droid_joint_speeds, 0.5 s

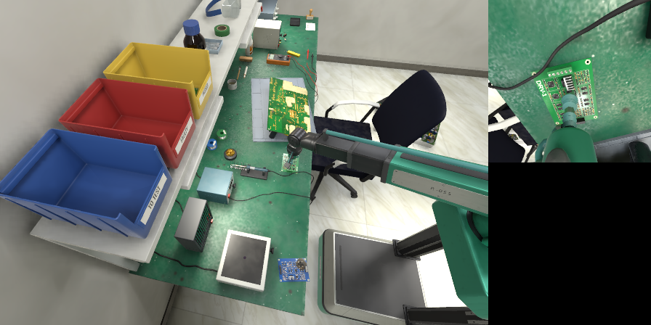R joints 30 69 94 110 0 -70 -120, 605 -319 8, 0 0 -100, 100 0 0, 0. Torso joints 691. Camera 693 328 927, 13 -55 -83, -98 -20 -1

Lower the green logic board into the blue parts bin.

[0.00, -0.01, 0.001, 0.001, 0.00, 0.01, 0.00, 1.00, 0.000]
